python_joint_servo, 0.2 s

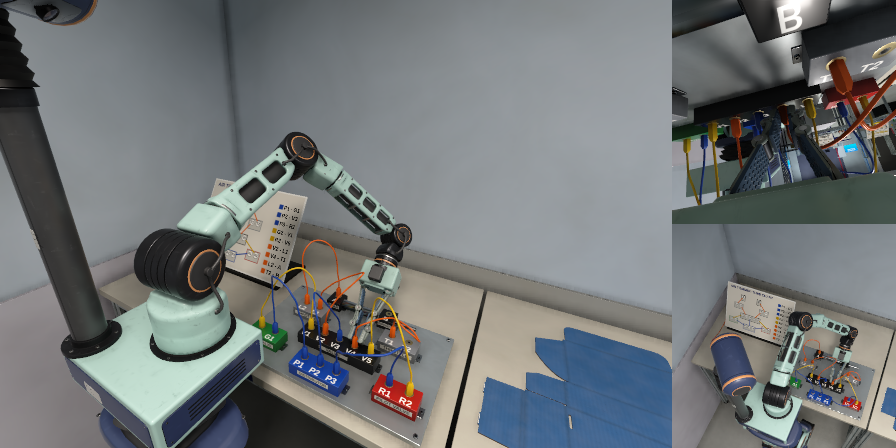R joints -6 66 -43 90 13 83 139, 312 -208 67, -78 -1 -62, 2 -100 -1, 14. Torso joints 410. Base. Camera -251 -463 617, 80 46 -39, 51 -86 2
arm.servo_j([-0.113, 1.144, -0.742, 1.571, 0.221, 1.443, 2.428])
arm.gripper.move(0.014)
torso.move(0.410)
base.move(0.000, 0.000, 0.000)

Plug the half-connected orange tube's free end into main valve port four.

arm.servo_j([-0.115, 1.137, -0.743, 1.580, 0.223, 1.434, 2.426])
arm.gripper.move(0.028)
